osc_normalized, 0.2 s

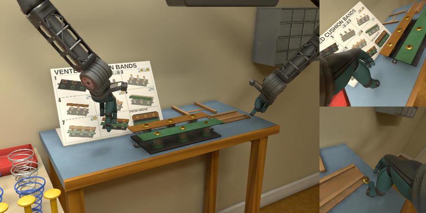R 240 -350 23, 32 27 -91, 64 -77 0, 19, tips 17 23 107, 17 71 108, 6 43 74, -10 40 66. L 112 332 110, -1 -1 -100, -94 34 0, 51, tips 15 -14 125, 24 -80 125, 7 -80 125, -10 -40 66. Base. Camera -888 511 500, 89 -32 -31, -34 -94 0

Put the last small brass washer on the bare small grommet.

[0.047, 0.041, -0.056, 0.000, 0.000, 0.000, 0.59, 0.000, 0.000, 0.000, 0.000, 0.000, 0.000, 0.000, 0.000, 0.000, 0.000, 0.000, 0.000, 0.000, 0.000, 0.000, 0.000, 0.000, 0.000, -0.06, 0.000, 0.000, 0.000, 0.000, 0.000, 0.000, 0.000, 0.000, 0.000, 0.000, 0.000, 0.000, 0.000, 0.000, 0.000]
